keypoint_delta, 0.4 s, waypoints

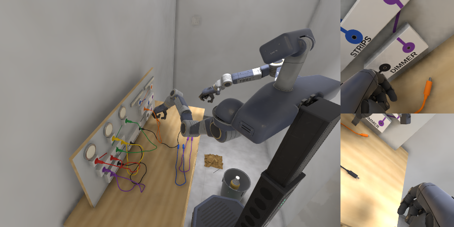R 285 734 1149, 6 99 13, -91 0 42, 12, tips 17 28 106, 17 66 107, 7 44 74, -10 41 66, -21 39 59. L -59 824 1039, -2 99 -14, 99 0 -14, 11, tips 18 -28 106, 17 -65 107, 6 -44 74, -10 -41 66, -22 -39 60. Base. Camera 878, 1 59 80, 100 -2 0

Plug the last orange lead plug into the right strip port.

R500500500496500502504500498t500500500i500500500m500500500r500500500l500500500 L499521499496501503505501502t500498499i501502500m500500500r500500500l501500499 B500500500
